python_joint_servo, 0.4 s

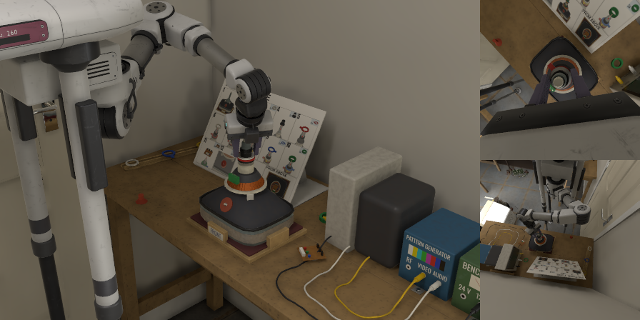R joints -40 110 91 136 88 97 -155, 581 -86 992, 22 35 -91, 87 -50 2, 41. Torso joints 679. Base. Camera -332 -1087 1635, 60 67 -44, 75 -67 0
arm.servo_j([-0.691, 1.917, 1.594, 2.369, 1.535, 1.685, -2.709])
arm.gripper.move(0.041)
torso.move(0.679)
base.move(0.000, 0.000, 0.000)

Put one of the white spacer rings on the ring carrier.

arm.servo_j([-0.691, 1.917, 1.593, 2.369, 1.534, 1.685, -2.708])
arm.gripper.move(0.055)
